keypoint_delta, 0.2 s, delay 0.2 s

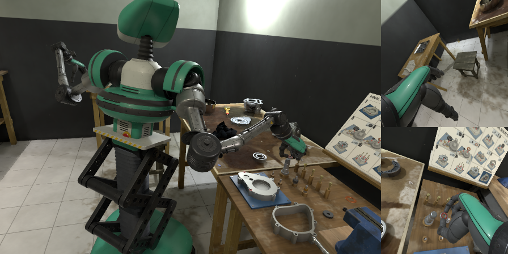R 441 480 848, 4 98 18, 99 -1 -13, 8, tips 18 31 107, 19 62 108, 6 46 62, -10 42 56, -22 41 51. L -675 353 1496, 0 100 0, -50 0 -86, 96, tips 15 12 123, 21 -106 124, 4 -106 125, -13 -107 122, -28 -104 102. Base. Camera 581, 2 39 92, 100 -6 0

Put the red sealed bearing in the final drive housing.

R418500476487501486467501510t500507496i501490495m500500500r500500500l500500500 L500500500500500500500500500 B500500500
